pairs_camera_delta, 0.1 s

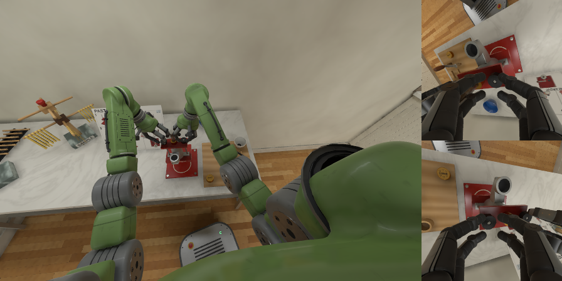R -134 -16 687, -33 58 74, -93 -7 -36, 20, tips 18 -18 147, 18 18 146, -18 18 146, -18 -18 146. L -236 -9 681, 33 54 78, -91 -5 41, 21, tips 19 18 146, 18 -19 147, -18 -19 146, -18 19 146. Base. Camera 842, 0 -59 -81

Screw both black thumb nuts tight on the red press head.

R: position x=-1 y=+0 z=+0 rotation rx=+9.3 ry=-15.8 rz=-20.7 grip=+1 thumb thumb_x=+0 thumb_y=+1 thumb_z=+0 index index_x=+0 index_y=+0 index_z=+0 middle middle_x=+0 middle_y=+0 middle_z=+0 ring ring_x=+0 ring_y=+0 ring_z=+0 | L: position x=+1 y=+0 z=+1 rotation rx=-9.0 ry=-14.7 rz=-21.7 grip=+1 thumb thumb_x=+0 thumb_y=+1 thumb_z=+0 index index_x=+0 index_y=-1 index_z=+0 middle middle_x=+0 middle_y=+0 middle_z=+0 ring ring_x=+0 ring_y=+0 ring_z=+0 | base forward=+0 left=+0 turn_left=+0.0
